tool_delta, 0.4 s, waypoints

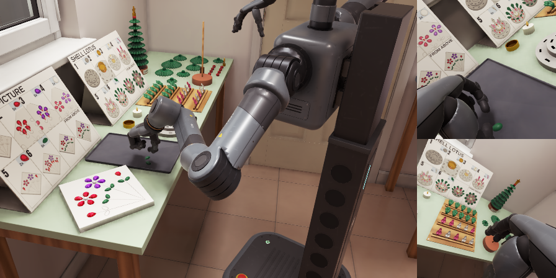R 169 359 1470, 0 100 -1, -83 0 55, 96, tips 17 -13 122, 29 106 123, 6 107 125, -18 107 121. L -190 658 1042, 4 99 10, 89 1 -46, 7, tips 17 -30 108, 25 -63 109, 6 -44 75, -13 -40 66. Camera 1455, 1 50 86, 100 -3 0

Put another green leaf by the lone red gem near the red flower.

R500500500t500500500 L501500502501503493501t500500500i500501500m500500500r500500499
